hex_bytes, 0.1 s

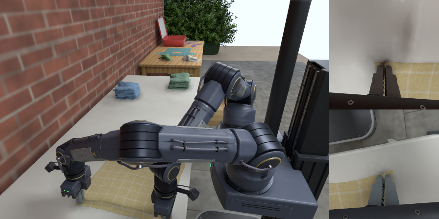R -7 643 463, 2 100 -1, -27 0 -96, 2. L -327 643 545, -8 100 1, 20 1 98, 2. Base. Camera 1457, -1 46 89, 100 3 0

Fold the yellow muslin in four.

8007C87B1800800800F8880383C7B680080C7FFF88800800800
